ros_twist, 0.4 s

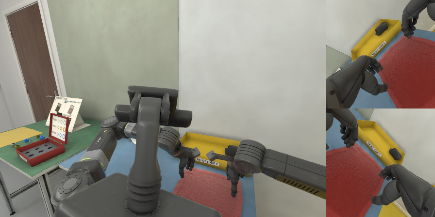R 439 -153 79, 0 0 -100, 98 21 0, 67, tips 15 5 125, 21 86 125, 4 87 126, -12 88 122, -28 90 109. L 438 29 78, 0 0 -100, -98 21 0, 44, tips 15 -17 124, 21 -76 125, 4 -77 125, -13 -77 122, -27 -79 110. Base. Camera -96 -151 523, 85 45 -27, 46 -89 -3

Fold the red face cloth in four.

right_twist: {linear: {x: -0.003, y: -0.001, z: -0.036}, angular: {x: 0.00, y: 0.00, z: 0.00}}
right_gripper: {position: 0.046}
right_thumb: {thumb_x: -0.001, thumb_y: 0.014, thumb_z: 0.000}
right_index: {index_x: 0.000, index_y: -0.012, index_z: 0.000}
right_middle: {middle_x: 0.000, middle_y: -0.018, middle_z: 0.000}
right_ring: {ring_x: 0.000, ring_y: -0.018, ring_z: 0.000}
right_little: {little_x: 0.001, little_y: -0.018, little_z: 0.000}
left_twist: {linear: {x: -0.002, y: 0.000, z: -0.039}, angular: {x: 0.00, y: 0.00, z: 0.00}}
left_gripper: {position: 0.044}
left_thumb: {thumb_x: 0.000, thumb_y: 0.000, thumb_z: 0.000}
left_index: {index_x: 0.000, index_y: 0.000, index_z: 0.000}
left_middle: {middle_x: 0.000, middle_y: 0.000, middle_z: 0.000}
left_ring: {ring_x: 0.000, ring_y: 0.000, ring_z: 0.000}
left_little: {little_x: 0.000, little_y: 0.000, little_z: 0.000}
cmd_vel: {linear: {x: 0.000, y: 0.000}, angular: {z: 0.000}}
